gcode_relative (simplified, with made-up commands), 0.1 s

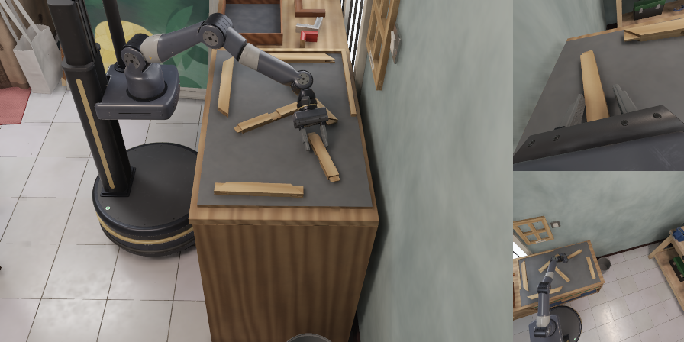R 711 -394 37, 22 -79 -57, -96 -27 0, 54. Base. Camera 550 -1663 1253, -2 69 -73, 100 2 -1

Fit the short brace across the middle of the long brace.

G91 G1 X4.0 Y2.6 Z-3.9 A-0.5 B0.2 C0.5 S58.4
